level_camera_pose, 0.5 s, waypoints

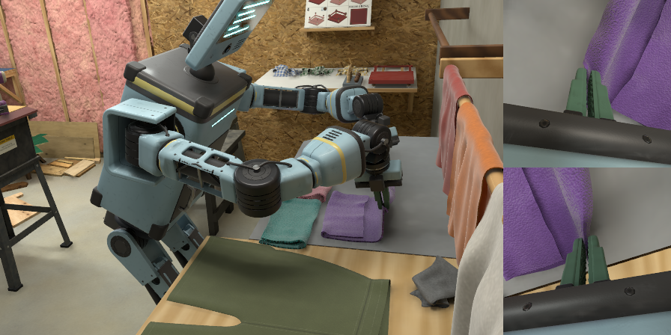R 301 574 1114, 23 95 20, 93 -15 -34, 5. L 358 568 1303, 17 83 -53, -98 20 0, 4. Base. Camera 1512, -3 38 93, 100 7 0
R575643528523595520593485466005 L590642576517583447402520500004 B500500500

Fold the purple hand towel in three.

R561642532529594516593477471007 L576641580516588455407529522006 B499500500
